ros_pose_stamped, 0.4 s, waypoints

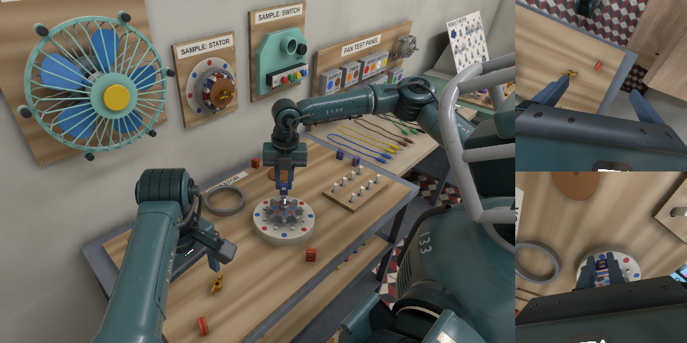R 520 -58 82, -1 0 -100, -71 -71 1, 21. L 369 330 158, -1 0 -100, -14 99 0, 110. Base. Camera 39 463 642, 60 -54 -59, -67 -74 -1
right_pose: {position: {x: 0.5202, y: -0.0579, z: 0.0819}, orientation: {x: 0.923, y: -0.384, z: -0.006, w: 0.003}}
right_gripper: {position: 0.0212}
left_pose: {position: {x: 0.3692, y: 0.3305, z: 0.1576}, orientation: {x: 0.073, y: -0.997, z: 0.000, w: 0.003}}
left_gripper: {position: 0.1100}
base: {forward: 0.0000, left: 0.0000, turn_left: 0.000}

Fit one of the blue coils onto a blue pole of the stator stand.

right_pose: {position: {x: 0.5202, y: -0.0586, z: 0.0746}, orientation: {x: 0.922, y: -0.386, z: -0.005, w: 0.002}}
right_gripper: {position: 0.0005}
left_pose: {position: {x: 0.3695, y: 0.3300, z: 0.1577}, orientation: {x: 0.073, y: -0.997, z: 0.000, w: 0.003}}
base: {forward: -0.0006, left: 0.0003, turn_left: 0.000}
